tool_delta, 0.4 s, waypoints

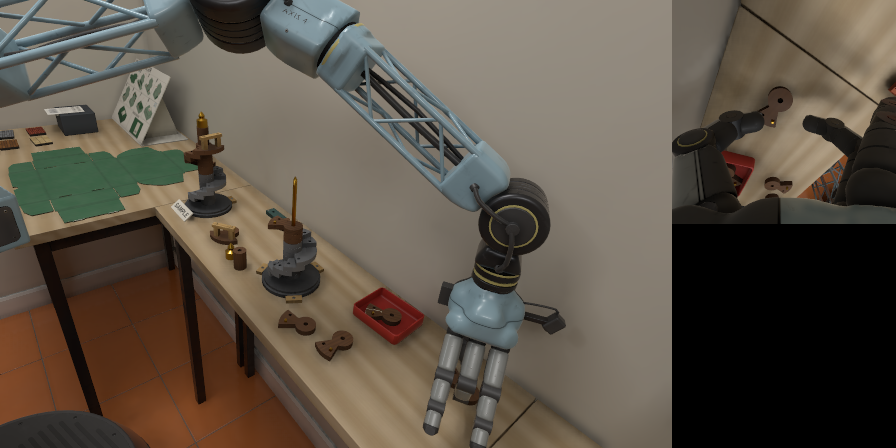R 244 509 435, -2 100 -8, -39 -8 -92, 48, tips 0 -37 159, 30 122 159, 0 34 160, -30 125 157. Camera 550, 4 50 86, 100 -9 0

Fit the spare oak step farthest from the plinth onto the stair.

R512501506500498504501t500500500i500504496m500500500r500501499
